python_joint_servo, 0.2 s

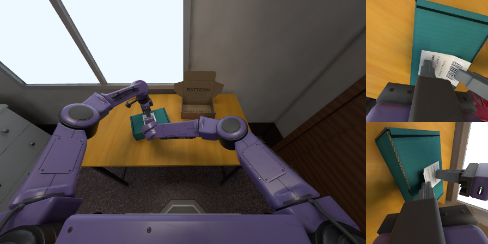R joints 83 -12 68 66 -128 -60 14, 582 198 859, 72 28 -64, 59 23 77, 0. L joints 94 18 54 44 -37 -82 -26, 661 230 848, 0 0 -100, -93 -36 0, 0. Torso joints 744. Base. Head 0 52. Camera 125 0 1453, 62 0 -79, 0 -100 0
right.servo_j([1.451, -0.206, 1.182, 1.156, -2.227, -1.049, 0.240])
right.gripper.move(0.000)
left.servo_j([1.635, 0.316, 0.947, 0.770, -0.652, -1.438, -0.445])
left.gripper.move(0.000)
torso.move(0.744)
base.move(0.000, 0.000, 0.000)
head.move(0.002, 0.906)

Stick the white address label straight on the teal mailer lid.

right.servo_j([1.454, -0.203, 1.183, 1.162, -2.225, -1.050, 0.240])
left.servo_j([1.698, 0.378, 0.935, 0.935, -0.690, -1.407, -0.374])
